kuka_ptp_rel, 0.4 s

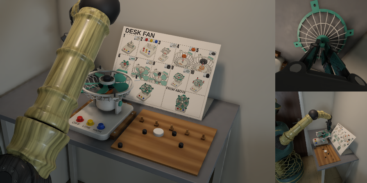R joints 129 7 36 74 -34 -68 123, 873 -17 899, 0 0 -100, 100 4 0, 15. Torso joints 430. Camera -397 -619 1543, 84 22 -49, 28 -96 4

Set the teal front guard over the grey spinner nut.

PTP_REL {A1 -0.96, A2 0.24, A3 0.01, A4 0.67, A5 -0.92, A6 1.24, A7 0.53}
